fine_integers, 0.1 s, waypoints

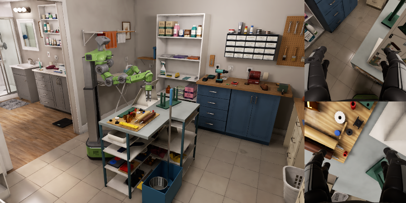R 614 -400 167, 0 0 -100, 0 100 0, 126, tips 18 -74 147, 18 74 147, -18 74 147, -18 -74 147. L 599 192 183, 70 0 -71, 0 -100 0, 126, tips 18 74 147, 18 -74 147, -18 -74 147, -18 74 147. Base. Camera 634 -2449 896, 1 94 -35, 100 -1 1
61412,-40015,16685,12,-31374,18,12610,1842,-7384,14667,1842,7366,14673,-1842,7366,14673,-1842,-7365,14673,59892,19211,18279,29011,-33,11943,12610,1842,7399,14658,1842,-7407,14654,-1842,-7407,14654,-1842,7407,14654,0,0,0

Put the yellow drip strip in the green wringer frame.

61095,-40192,16836,10,-31419,-9,12610,1843,-7381,14668,1842,7362,14674,-1842,7362,14674,-1842,-7362,14674,59575,19036,18539,28975,-37,12057,12610,1842,7401,14657,1842,-7409,14653,-1842,-7409,14653,-1842,7409,14653,0,0,0
